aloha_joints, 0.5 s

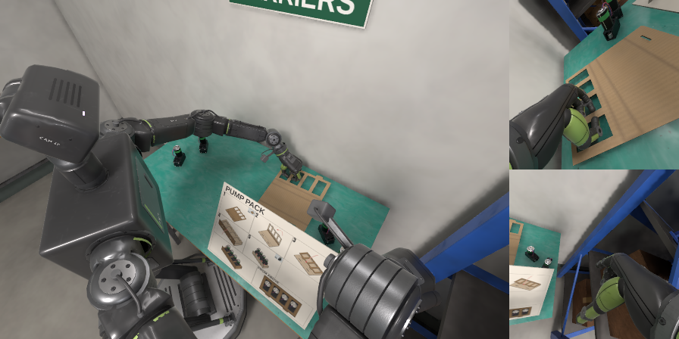R joints 79 68 -31 102 -104 105 -156, 447 -400 1237, 0 0 -100, 100 0 0, 72, tips 15 -12 123, 16 105 124, 6 43 75, -10 40 66, -22 38 60. L joints 65 26 -84 51 103 -42 -46, 613 141 811, 0 -1 -100, -56 83 0, 3, tips 18 -33 106, 18 -58 108, 6 -44 63, -10 -42 56, -22 -41 51. Torso joints 464. Base. Camera 235 -431 1675, 22 61 -76, 92 -40 -5
[1.140, 0.458, -1.464, 0.891, 1.796, -0.740, -0.795, 0.03, 0.018, -0.033, 0.106, 0.018, -0.058, 0.108, 0.006, -0.044, 0.063, -0.010, -0.042, 0.056, -0.022, -0.041, 0.051, 1.380, 1.186, -0.548, 1.781, -1.810, 1.840, -2.730, 0.75, 0.015, -0.012, 0.123, 0.016, 0.105, 0.124, 0.006, 0.043, 0.075, -0.010, 0.040, 0.066, -0.022, 0.038, 0.060, 0.464, 0.000, 0.000, 0.000]

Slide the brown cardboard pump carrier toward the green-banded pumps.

[1.172, 0.654, -1.492, 1.119, 1.803, -0.755, -0.756, 0.00, 0.019, -0.050, 0.097, 0.022, -0.042, 0.097, 0.006, -0.045, 0.063, -0.011, -0.042, 0.056, -0.021, -0.040, 0.051, 1.378, 1.186, -0.548, 1.784, -1.810, 1.839, -2.728, 0.74, 0.015, -0.012, 0.123, 0.016, 0.106, 0.124, 0.006, 0.043, 0.075, -0.010, 0.040, 0.066, -0.021, 0.039, 0.060, 0.464, 0.000, 0.000, 0.000]
